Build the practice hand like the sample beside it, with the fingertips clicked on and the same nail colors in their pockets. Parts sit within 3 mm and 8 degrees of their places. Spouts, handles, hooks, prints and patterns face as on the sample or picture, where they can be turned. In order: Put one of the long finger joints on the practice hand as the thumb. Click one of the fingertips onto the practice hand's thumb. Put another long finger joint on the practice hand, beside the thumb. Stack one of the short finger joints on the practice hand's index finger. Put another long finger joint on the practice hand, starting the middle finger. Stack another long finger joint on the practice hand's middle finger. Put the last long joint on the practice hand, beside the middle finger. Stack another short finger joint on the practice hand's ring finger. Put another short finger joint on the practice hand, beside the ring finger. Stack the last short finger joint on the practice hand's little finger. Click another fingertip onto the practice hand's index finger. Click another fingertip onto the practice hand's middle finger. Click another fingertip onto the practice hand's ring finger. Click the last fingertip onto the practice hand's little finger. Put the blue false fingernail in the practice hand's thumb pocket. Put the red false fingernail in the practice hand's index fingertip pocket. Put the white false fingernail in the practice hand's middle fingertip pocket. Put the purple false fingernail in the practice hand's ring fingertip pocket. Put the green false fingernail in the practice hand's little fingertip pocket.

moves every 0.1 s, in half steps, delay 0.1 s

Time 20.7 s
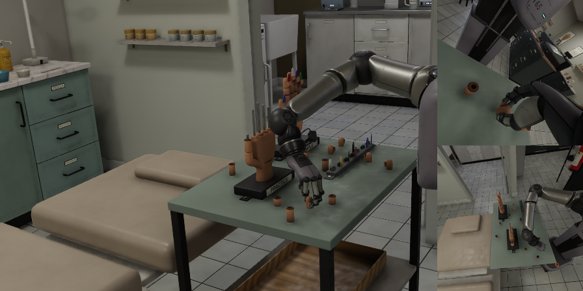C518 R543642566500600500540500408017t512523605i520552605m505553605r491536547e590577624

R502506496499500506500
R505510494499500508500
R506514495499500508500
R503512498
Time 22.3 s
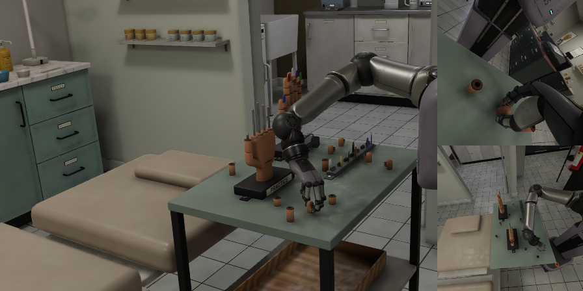C518 R543646566496600499540501408022t512520605i520554605m506556605r491536547e591578625

Rt500495500r500498505
Rr500499505
Rr500500504
Rr500500503
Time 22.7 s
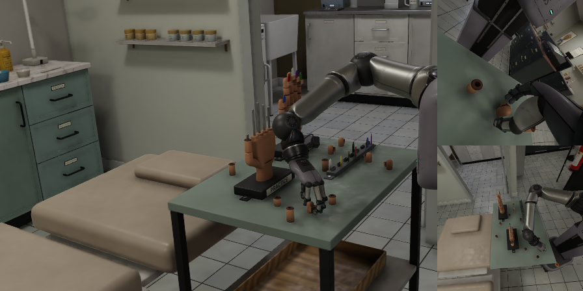C518 R543646566496600499540501408039t512513605i520564605m506565606r491534552e591578625

hold
R500486497
R500468497
R499438498t500501500
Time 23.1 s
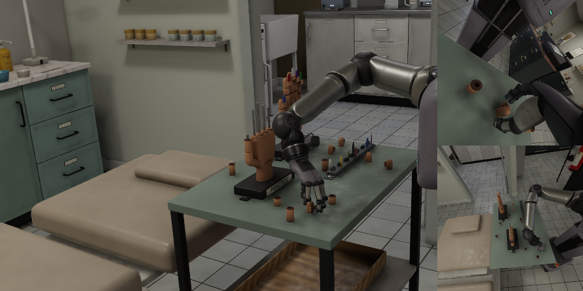C518 R543645565496600499540501408040t512513605i520565605m506565606r491534555e591578625

R499408498e518470504
R498400494498508501500
R492412486498522501500
R484438474500546503500
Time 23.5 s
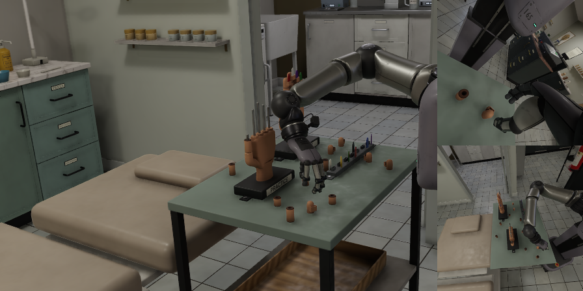C518 R543630565495600499538501407039t512514605i520565605m506565606r491534555e593573625

R473464463500572503500
R468482456499590506500
R467492455500600507500e518466497
R470496458500600507500e511456492
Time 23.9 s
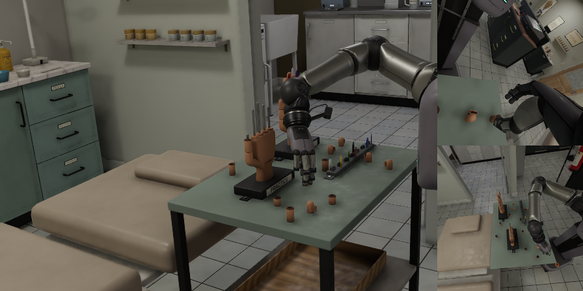C518 R538624560493600502497501400039t512514605i520565605m506565606r491534555e597568626

R472498461502594506500e500424476
R476498463502588506500e485384444
R481500470502580506500e479364419
R484502474501572504500
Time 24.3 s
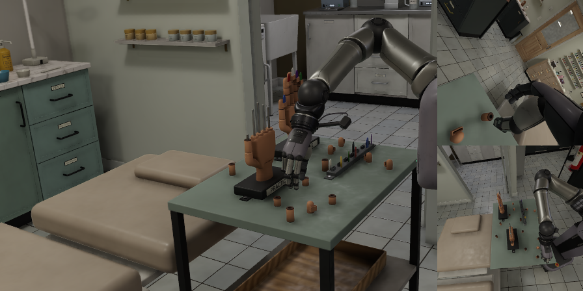C518 R533624553491599508444502417039t512514605i520565605m506565606r491534555e597556622

R485504479502568503500
R492510489502576503500
R498514501504590505500
R508516514505600506500
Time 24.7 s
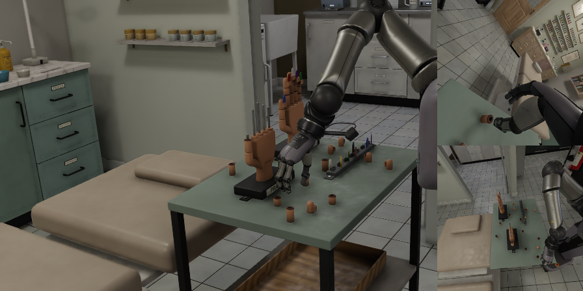C518 R532625551494599513418502442039t512514605i520565605m506565606r491534555e592541610

R514514522506604505500
R519512526507604503500
R523512528507606500500
R525512531507606500500e450496445
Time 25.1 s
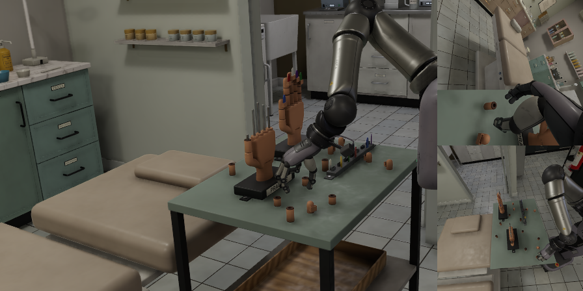C518 R534628555502598518400501506039t512514605i520565605m506565606r491534555e584541604

R526514536509604499500e452504451
R528520539508604497500e456514463
R529524541508602497500e461518469
R526542533505584496500e459530478
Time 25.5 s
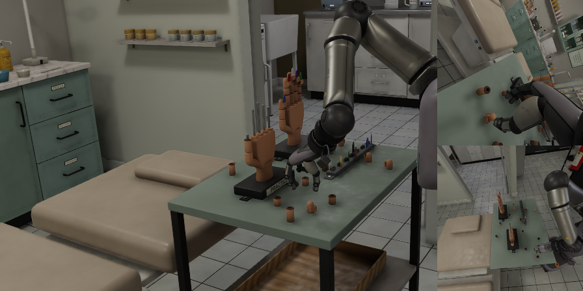C518 R539630560513598517418500557039t512514605i520565605m506565606r491534555e576541595

R519558523503560498500e457538482
R509568513502534499500e458544483
R504568505502516499500e462542485
R503548500
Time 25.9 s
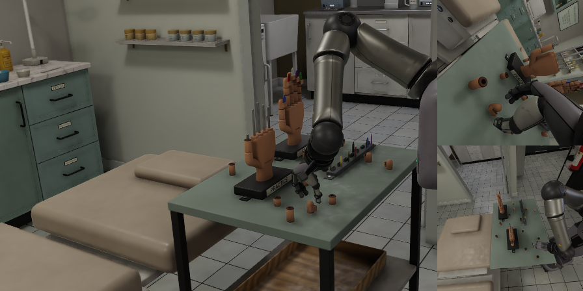C518 R542641565521597512449500586039t512514605i520565605m506565606r491534555e569547592

R502524499
hold
hold
R499486498500502500500t500502500i500498501m500498500
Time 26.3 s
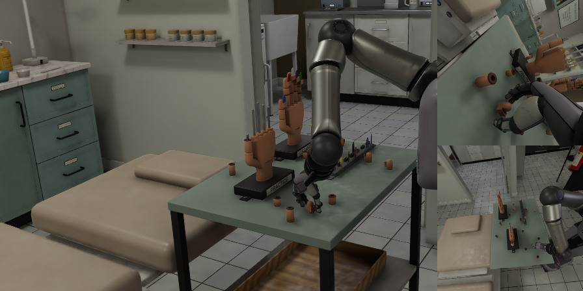C518 R543645565521597512450500587039t512514605i520565605m506565606r491534555e565551590

R499474498500506500500t501505499i500499500m500497499
R498476497t500502500i500498500m500498500
R499490496500506500500i500499500
R499508496
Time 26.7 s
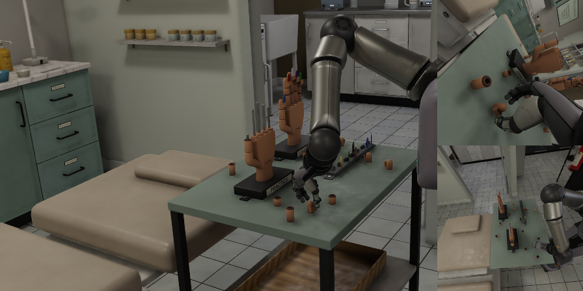C518 R542642565521597512452500588034t513517604i520563605m506563605r491534555e567549591

R500518497t500499500
R502518499
hold
hold
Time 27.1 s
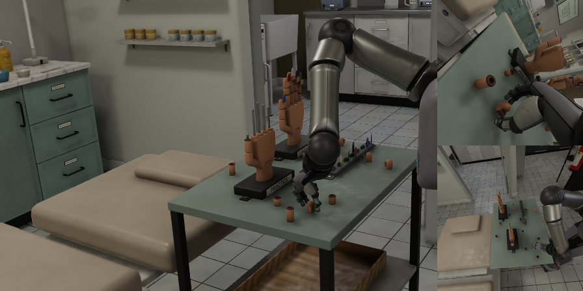C518 R542645565522597511454500589035t512515605i520563606m506563606r491534555e565551590

hold
R499500498t500504500i500495500m500495500
R499502498t500505500i500494500m500494500
Rt500505500i500494500m500494500
Rt500505500i500494500m500494500
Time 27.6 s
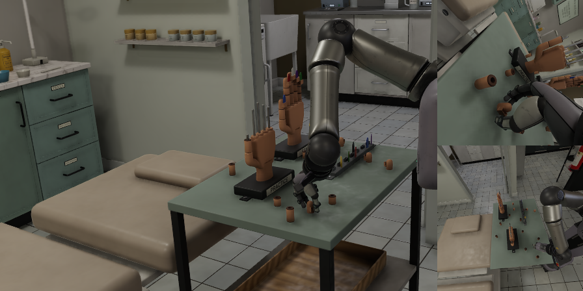C518 R542645565522597511454500589027t513519605i520558606m506559606r491534555e565551590

Rt500504500i500494500m500494500
Rt500504500i500494500m500494500
Rt500504500i500494500m500494500
Rt500500499i500493500m500499500
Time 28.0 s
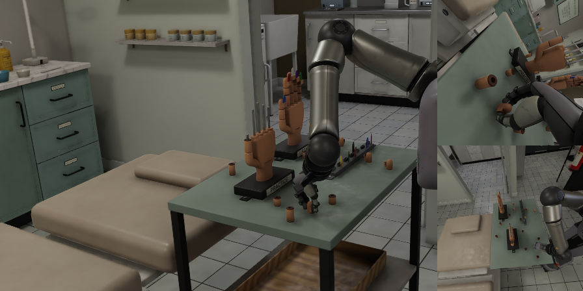C518 R542646565522597511454500589018t513522605i520552606m506553606r491534555e565551589

Rt500505499i499497499m500497499
R500496497t501513497i499496498m499495497r500501498
R500478497t502518495i498495497m499493496r500500497
R500454500t501514496i499495498m499494497e522476514
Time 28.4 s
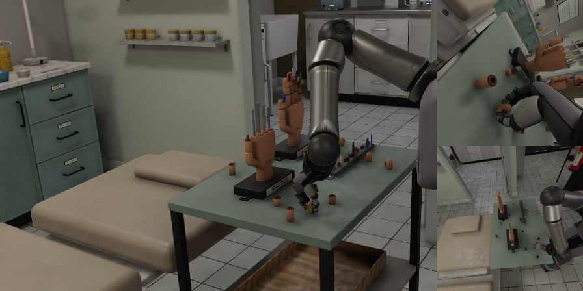C518 R542645565522597511454500589016t513523605i520550606m505551606r491534554e565551589

R493420507i499493498m500493498r500500498e542460524
R483396517r500500498e555450532
R468384531m500492497r500500498e565450535
R454382543e563458536
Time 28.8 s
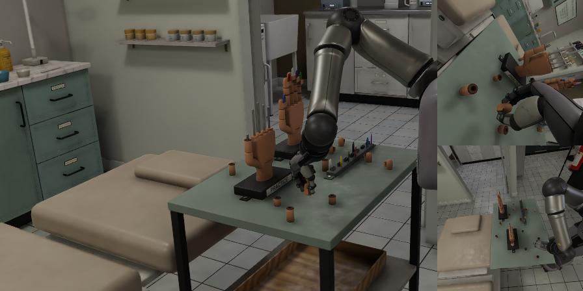C518 R540632567521597511453500589015t513523604i520550606m505552606r491534551e571545593

R443390554500496500500t501513497r500500498e559470534
R436396561500490500500e552478531
R430404567500480500500e545486532
R427410573501472502500m500493497r500501498e539494531
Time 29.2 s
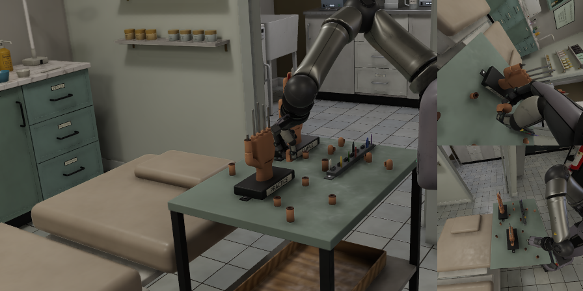C518 R530613576521597511451500587015t513523605i520550606m505551606r491534549e581539599

R422418576501468502500e531500529
R420428577501466502500e520508525
R425448574500470500500t501515496m500492497r500501499e507514520
R435474564502476499500t501517495i498492497m500491496e496518515
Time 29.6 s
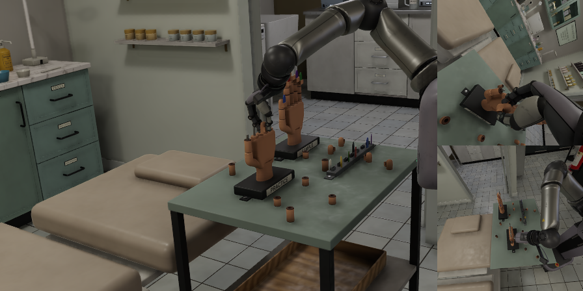C518 R517599590518597515435500576015t513523605i520550606m505551606r491535548e587539604

R456504542t501519494i498491497m499491496r500501499
R475526520501492502500
R491526504
hold
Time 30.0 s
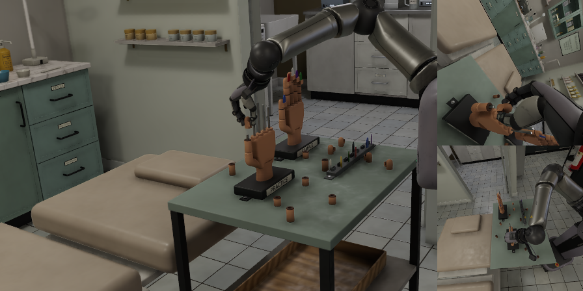C518 R509600597517597517429500571014t512524604i520550606m505551606r491536547e586542606

Rt501515495i499492497
Rt501513497i499494498m500493497
hold
R500500497t501515495i498493497m500492496
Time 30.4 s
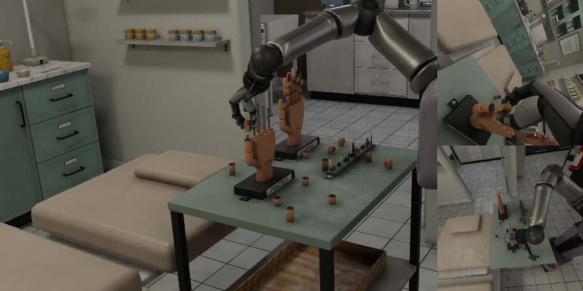C518 R509601597517597517429500570014t512523604i520550606m505551606r491536547e586542606

R500506497504494502500t502519494i498491497m500490496
R499514498508490504500t502520493i498491496m500490495
R498518497507490503500
R499518498504494502500
